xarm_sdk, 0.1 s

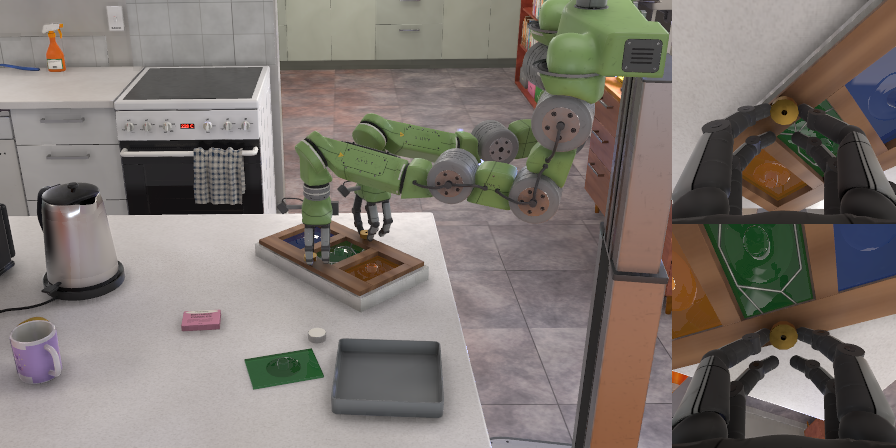R 489 -31 64, 0 0 -100, 62 -78 0, 26, tips 18 -21 147, 18 21 147, -18 14 145, -18 -14 146. L 593 120 64, 0 0 -100, 17 -99 0, 26, tips 19 21 147, 18 -21 147, -18 -17 146, -18 17 146. Base. Camera 229 1769 918, 17 -89 -42, -98 -19 -1
right.set_servo_cartesian([488.8, -31.0, 63.6, 179.9, 0.1, 38.6])
right.set_gripper_position(172)
right.move_thumb(18.1, -20.8, 146.8)
right.move_index(18.4, 20.8, 147.2)
right.move_middle(-18.4, 14.4, 145.5)
right.move_ring(-18.4, -14.3, 145.8)
left.set_servo_cartesian([593.0, 120.2, 64.3, -180.0, -0.1, 9.5])
left.set_gripper_position(177)
left.move_thumb(18.5, 21.1, 147.4)
left.move_index(18.4, -21.2, 146.7)
left.move_middle(-18.4, -17.2, 145.7)
left.move_ring(-18.4, 17.4, 145.9)
base.move(0.0, 0.0, 0.0)

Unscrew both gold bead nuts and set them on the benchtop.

right.set_servo_cartesian([487.0, -29.7, 63.4, 179.9, 0.2, 33.5])
right.set_gripper_position(164)
right.move_thumb(18.6, -21.3, 146.8)
right.move_middle(-18.4, 12.5, 144.8)
right.move_ring(-18.4, -12.4, 144.9)
left.set_servo_cartesian([592.6, 122.2, 63.5, -180.0, 0.0, 4.4])
left.set_gripper_position(167)
left.move_index(18.4, -21.3, 146.7)
left.move_ring(-18.4, 17.1, 145.8)
